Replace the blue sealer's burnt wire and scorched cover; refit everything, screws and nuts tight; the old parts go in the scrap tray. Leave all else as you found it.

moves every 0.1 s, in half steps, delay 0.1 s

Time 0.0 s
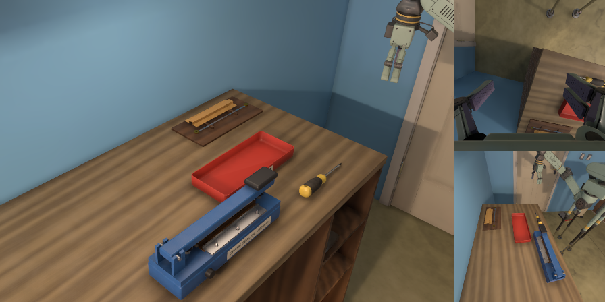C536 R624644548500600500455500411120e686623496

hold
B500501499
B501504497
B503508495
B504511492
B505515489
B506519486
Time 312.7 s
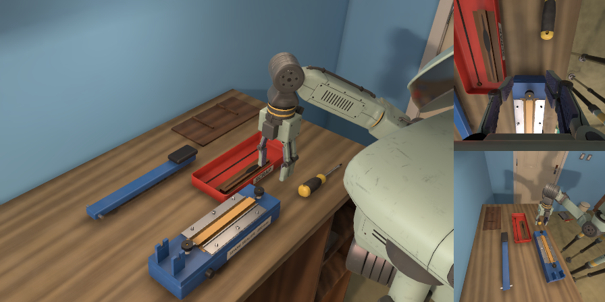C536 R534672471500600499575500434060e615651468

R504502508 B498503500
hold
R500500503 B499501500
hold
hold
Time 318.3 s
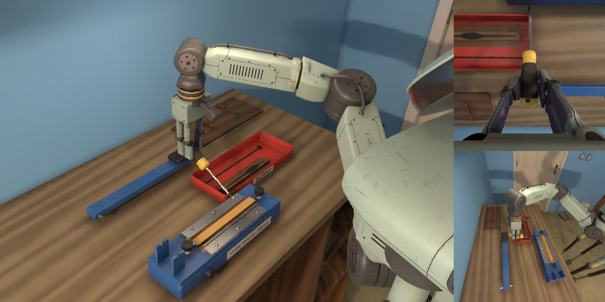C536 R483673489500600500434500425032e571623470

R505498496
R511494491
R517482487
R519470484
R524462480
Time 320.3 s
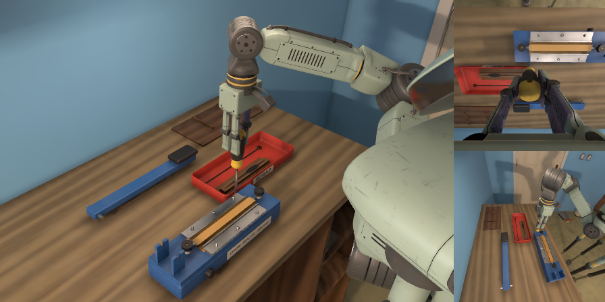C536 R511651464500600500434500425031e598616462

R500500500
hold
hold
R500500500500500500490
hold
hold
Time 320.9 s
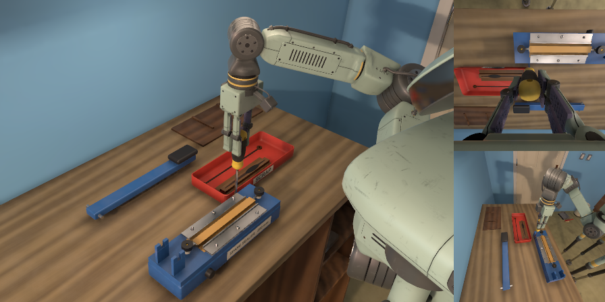C536 R511651464500600500434500425031e598616463

hold
hold
hold
hold
hold
R497474505
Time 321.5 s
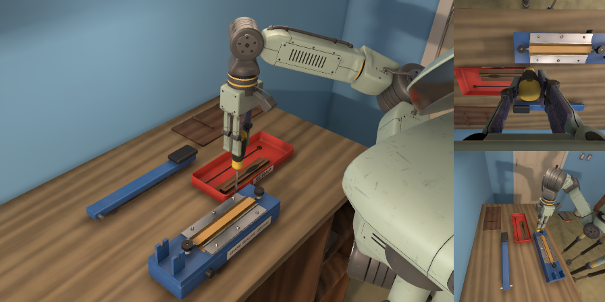C536 R511651464500600500434500425031e598616463

R493450507500498500500
R490444500502482501500e479480495
R492456494502462501500e480492500
R492476487500432500500e477516515
R490492480500404500500e470536528
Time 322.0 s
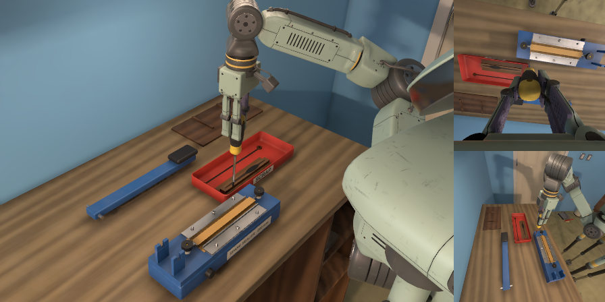C536 R509640463500600500458500409031e593614463

R487500476500388500500e471532523
R487502476501388498500e477516511
R487500476500386500500e484498501
R487500476500384500500e483500503
R487500476500384500500e481504506
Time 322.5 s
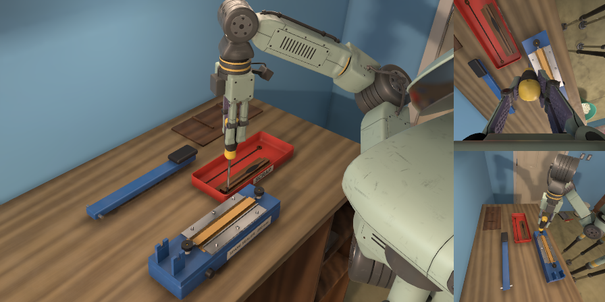C536 R506640457500600500559500419031e587618467

R487500476500384500500e484498501
R486498475500384500500e486494500
R487498473500384500500e482500502
R487500476500384500500e484498501
R489500477500386500500e482504504
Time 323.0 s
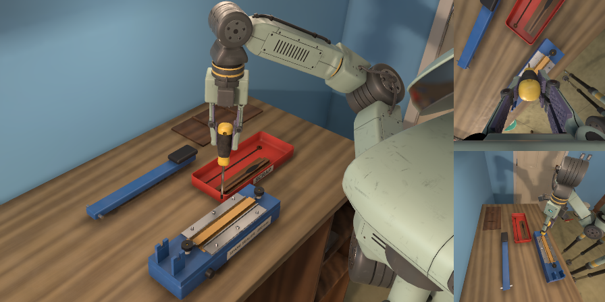C536 R502640451500600500599500513031e582618467

R487500476500382500500e479504505
R487500476500386500500e483498500
R487500476500390500500e480500500
R489500477500392500500e482502502
R490502483500414500500e479510505
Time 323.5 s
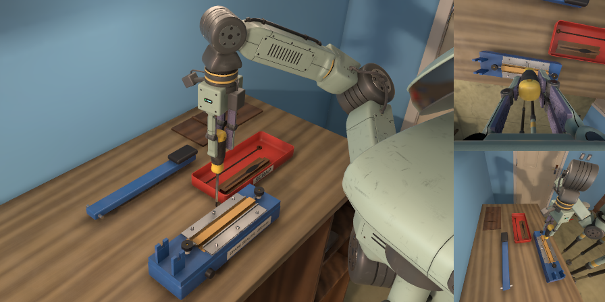C536 R499640444500600500537500593031e577619468

R492504487498436499500e480516508
R496504492498464499500e485516507
hold
hold
hold
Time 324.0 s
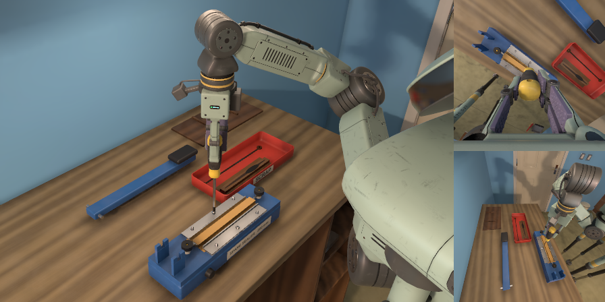C536 R498641442500600500508500600031e574621469

R500500503500488500500
R501502506500468500500e499508504
R499504504500464500500e502506504
R500508503
R499510502
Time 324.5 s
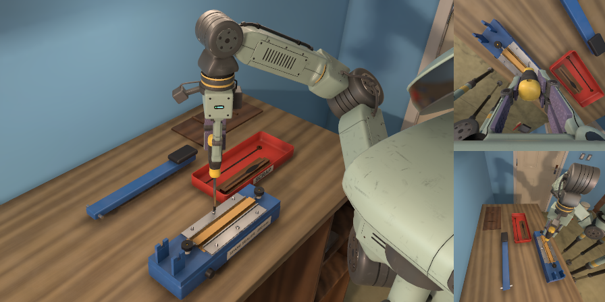C536 R498642443500600500489500599031e574623470

R499508502
R500508500500500500500
R500500500
hold
R500500500
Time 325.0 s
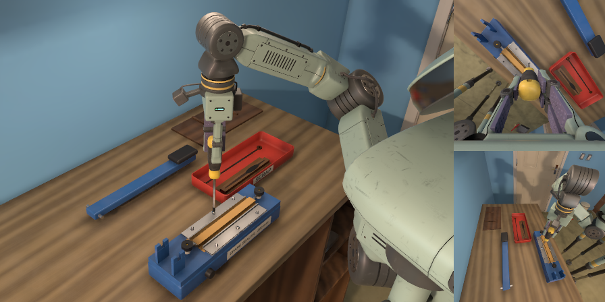C536 R498643443500600500489500599031e573624470

hold
hold
hold
R501504498
R501508498498506499500
R501508498498546499500e517482493
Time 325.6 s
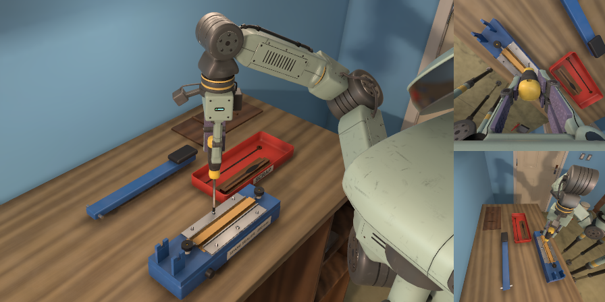C536 R498643443500600501489499599031e574623470

R502508501498586499500e530462482
R502508501498582499500e527464483
R500508500498558499500e519476487
R500508500498542499500e513482489
R500508500498540499500e514484490
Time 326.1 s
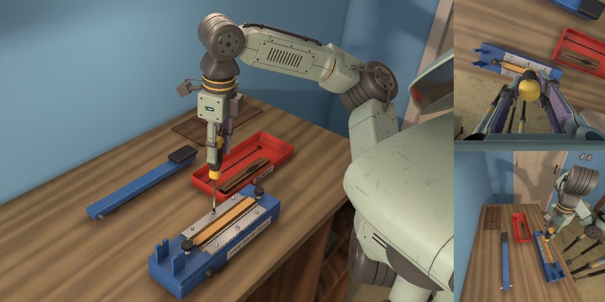C536 R499643443500600501545500589031e580615466

R500508500498540499500e511484491
R501508498498544499500e513482489
R501508498497570500500e509492494
R501508498497600500500e502504501
R501508498497614500500e502504501
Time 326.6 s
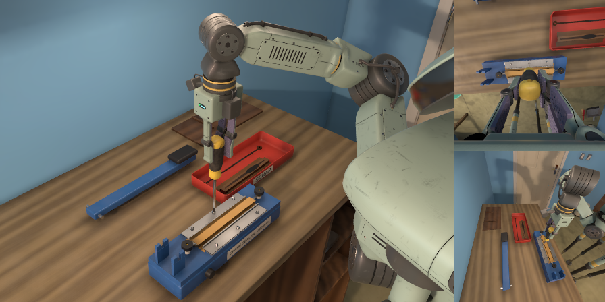C536 R499643443499600501584500555031e582611463

R500508497497616500500e502500501
R500508497497620500500e500502503
R498508499497616500500e498506503
R498508499497618500500e498508503
R498508499497620500500e500504503
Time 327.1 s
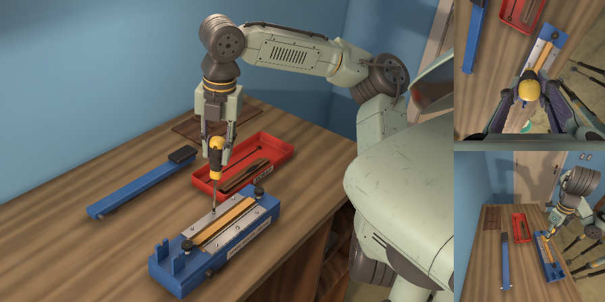C536 R499643443500600501588501452031e582611463

R498508499497618500500e500504503
R498508499497616500500e500504503
R498508499497616500500e498506503
R498508499497618500500e497508505
R497508500497616500500e497510505
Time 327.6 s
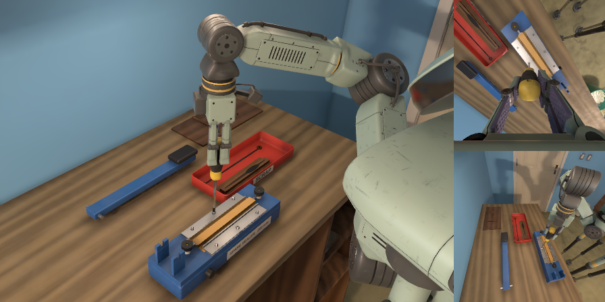C536 R499643442500600501498501400031e581611463

R497508500497616500500e498506503
R497508500499620502500e500504503
R497508500499616502500e500504503
R499508502497616500500e502502501
R498508503497618500500e502504501
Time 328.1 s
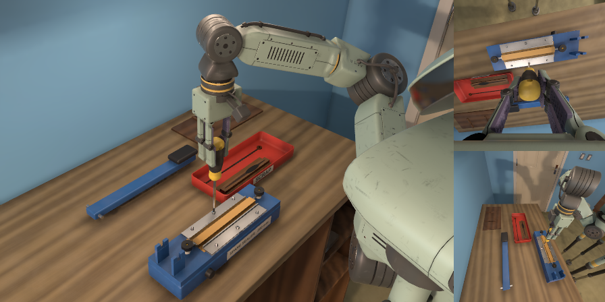C536 R498643442500600501411501455031e581610463

R500508503499618502500e499508504
R500508503500618500500e500510507
R500508503498618499500e507496497
R500506503498610499500
R502506501498568499500
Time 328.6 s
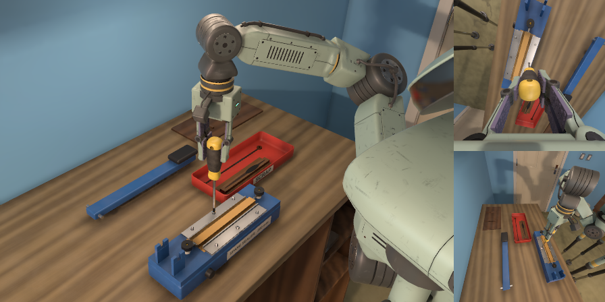C536 R498643443500600500418500558031e582608461

R500506500500526500500
hold
hold
R500498500498492499500
R500490500498476499500
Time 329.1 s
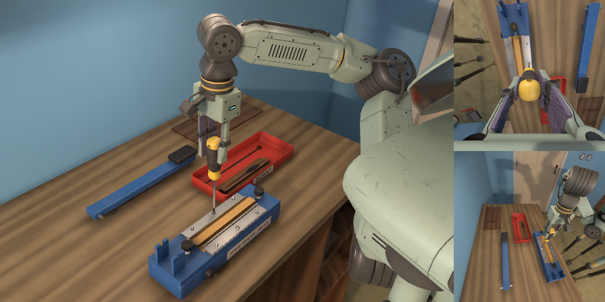C536 R498643443500600500432500573031e583607460

R500490500498438499500
R501494498500404500500
R500500497500384500500e466556534
R498502499501382498500e475538521
R500500497501384498500e485522511
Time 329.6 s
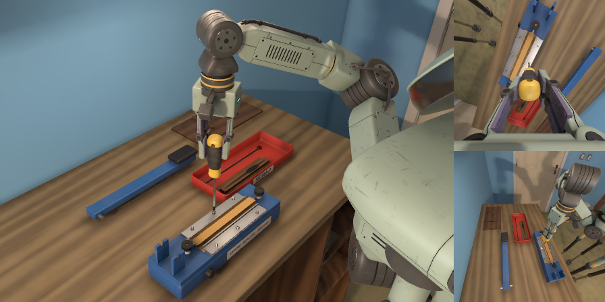C536 R498642443500600500400500505031e576618467

R501498498500384500500e494510505
R501500498500384500500e503498500
R503500500500382500500e508492496
R503500500500380500500e503498500
R500500500500382500500e502502501
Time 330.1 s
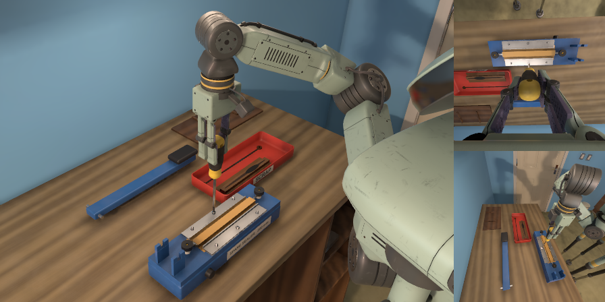C536 R498642442500600500450500414031e576619468

R500500500500384500500e500500500
R502500501500384500500e503500500
R502498501500382500500e503500500
R502500501500382500500e503500500
R502500501500384500500e506498499
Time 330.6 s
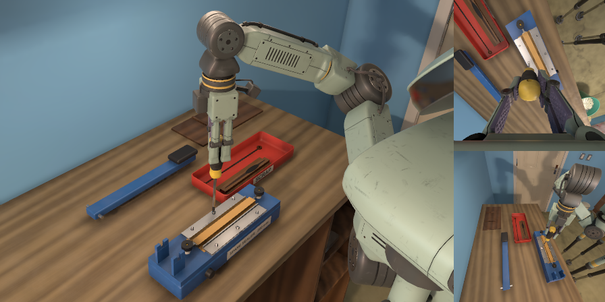C536 R499642442500600500554500416031e577619468

R502500501500382500500e500504503
R502500501500380500500e496504502
R499500502500384500500e501498498
R499500502500382500500e505494496
R499498502500382500500e499502502
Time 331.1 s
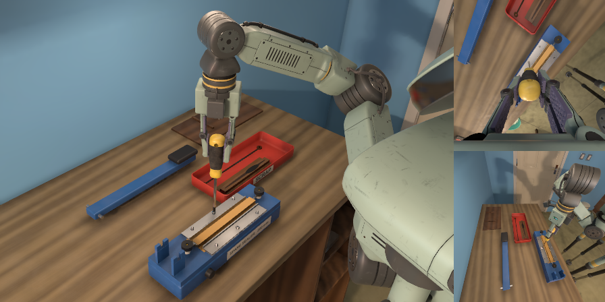C536 R499642443500600500600500509031e577619468

R499498502500382500500e498506503
R499502502500390500500e502500501
R500508500500432500500e504500501
R501512498500482500500e507500500
R500510500500546500500e520482490
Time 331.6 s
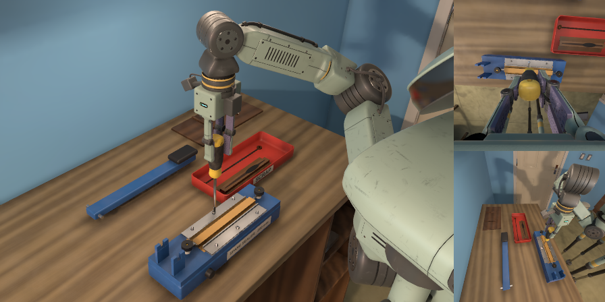C536 R499642443500600500558500581031e577619468

R500510500500596500500e524470483
R500510500500618500500e529460477
R501510498500622500500e524466477
R498510499500624500500e513484489
R498510499500622500500e502496497
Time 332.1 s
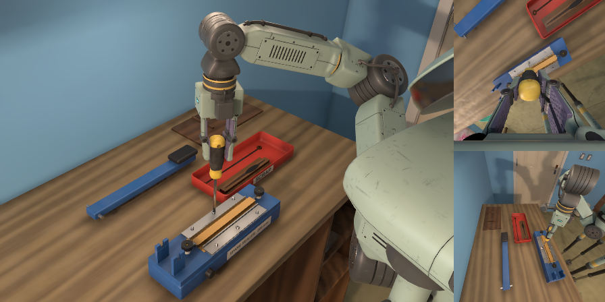C536 R499642443499600500600501505031e582610463

R498510499498622499500e500500500
R498510499500620500500e502502501
R498510499498622499500e498504503
R500510500498622499500e497508505
R497510500498624499500e497508505
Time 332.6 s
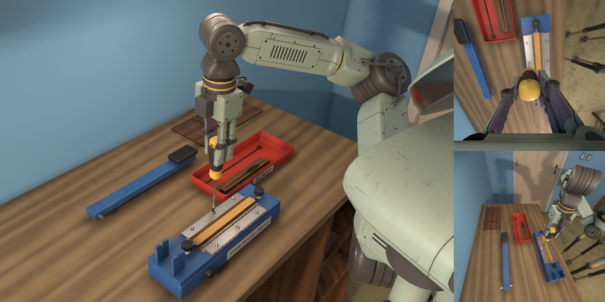C536 R499642442499600501548501412031e582610463

R497508500498624499500e497506505
R497506498499622502500e498506503
R498506499499620502500e500506503
R497506500499622502500e500504503
R496506502499622502500e499504504
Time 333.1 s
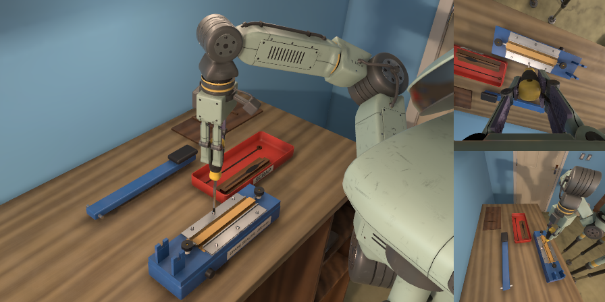C536 R498643442500600501442501418031e581610463

R499506502499622502500e499506504
R499506502499622502500e501510506
R500506503499622502500e502502501
R499506502499622502500e504496498
R500506503500622500500e505496496
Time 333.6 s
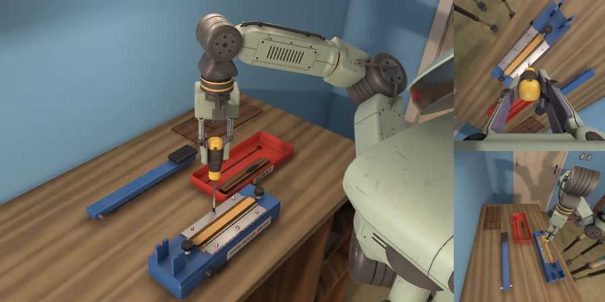C536 R498643443500600500401500517031e581610463

R500506503498614499500e506494495
R500504503498574499500
R500504500500528500500
hold
hold
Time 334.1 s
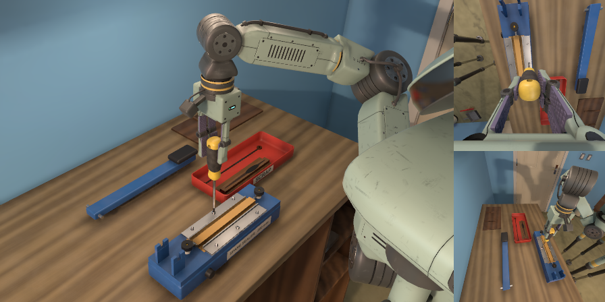C536 R498643443500600500432500573031e582608462

R500496500498492499500
R500490500498478499500
R500490497500440500500
R500496497500404500500
R498500499500386500500e466554530
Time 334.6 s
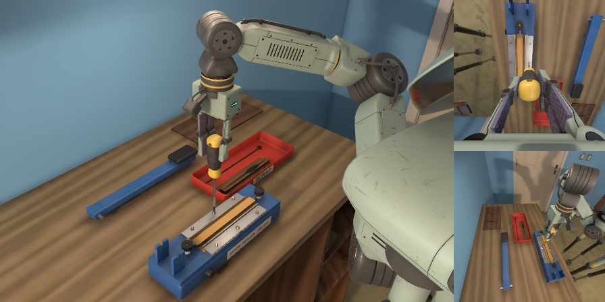C536 R498642443500600500412500548031e578615466

R500500500500382500500e478530516
R501500498501382498500e492508504
R501500498503382500500e501496498
R501500498500382500500e504496498
R501500498500382500500e499502502
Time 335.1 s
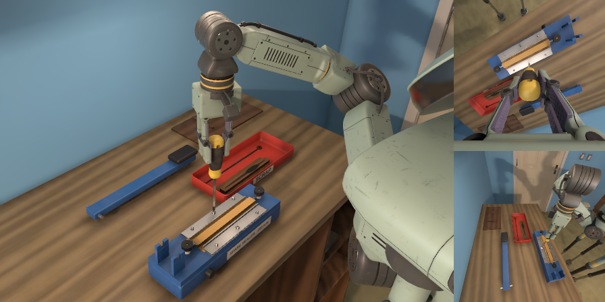C536 R498642442500600501417501444031e576618468

R501500498500380500500e499504502
R501500498500382500500e504498498
R502498501500382500500e508494496
R502498501500382500500e502502501
R502500501500382500500e498504503
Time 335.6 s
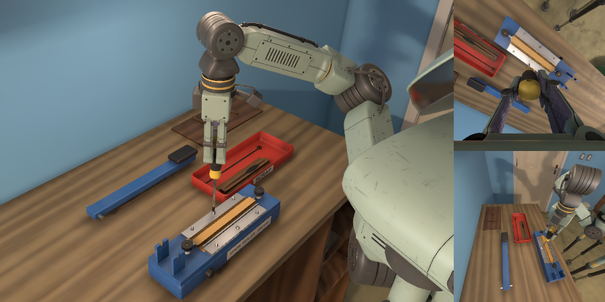C536 R499642442500600500513500401031e576619468

R502502501500384500500e502500501
R502500501500384500500e504496498
R502500501500380500500e501500498
R500500503500382500500e500500500
R499500502500382500500e500500500
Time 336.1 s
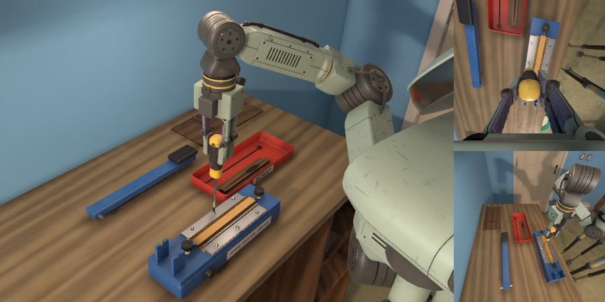C536 R499642443500600500594500466031e577619468

R499498502500382500500e499502502
R500498500502380501500e499504502
R499500502502380501500e501498498
R499502502500390500500e501496498
R500506500498430499500e503500500
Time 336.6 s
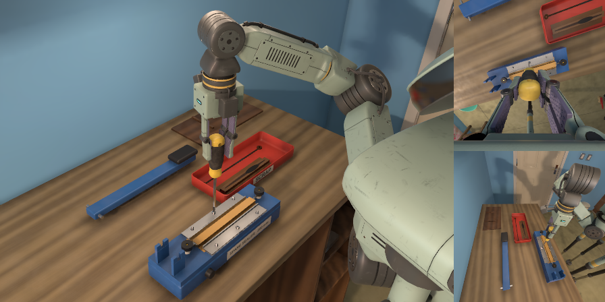C536 R499642443500600500573500568031e577619468

R500512500500482500500
R500510500500546500500e518478488
R500510500500596500500e532454476
R501510498500618500500e530458475
R501510498500622500500e520472480
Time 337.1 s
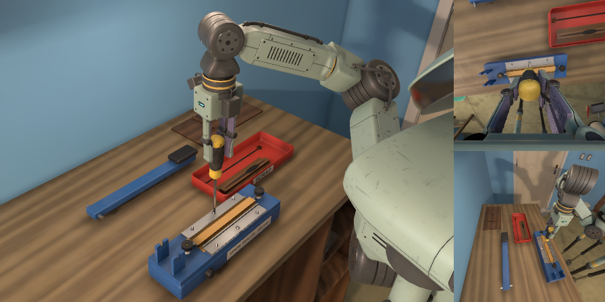C536 R499642443499600500588501548031e582612464

R500510500500624500500e510486490
R500510500498624499500e500498500
R498510499500620497500e495504504
R498510499500622497500e495506504
R500510500498624499500e496504502
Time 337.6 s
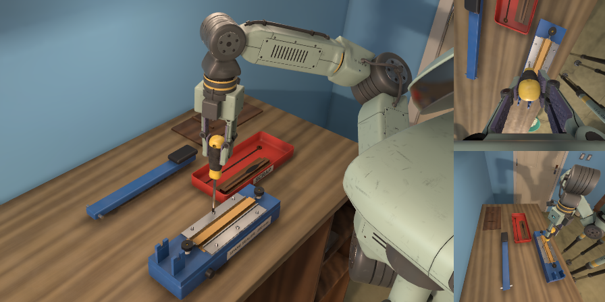C536 R499642442499600501581501442030e582610463

R500510500498622499500e499502502
R498510499497622498500e497500500
R498510499497620498500e496502502
R498510499497622498500e495506504
R498510499496622499500e494510505
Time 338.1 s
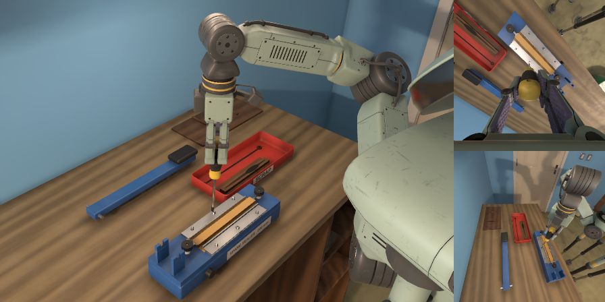C536 R498642442499600502483501402030e582610463

R498510499496622499500e495510507
R498510499496622499500e495510507
R499510502497622500500e498508506
R499510502497622500500e499508504
R499510502497622500500e499508504
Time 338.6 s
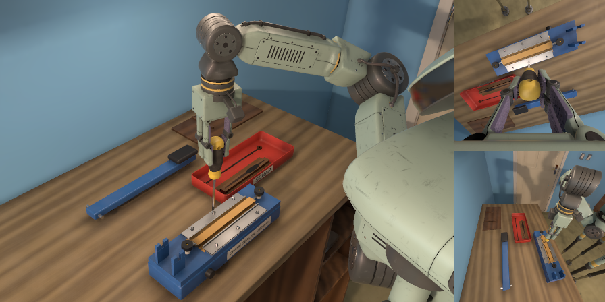C536 R498643442500600501404500472031e581610463

R499510502497620500500e500506503
R500510503497620500500e509492494
R502510501497616500500e517476483
R502510501498576499500
R500510500498528499500
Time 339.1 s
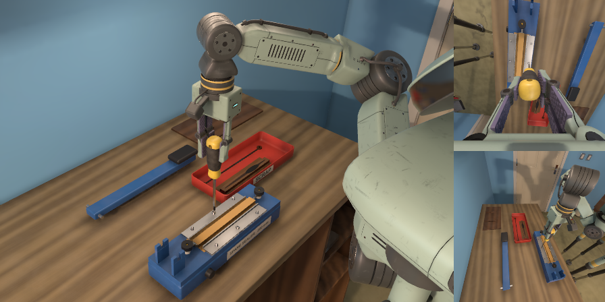C536 R498643443499600501428499570031e583607460

R500510500
hold
R501508498498500499500
R500502500498492499500
R500496500498478499500
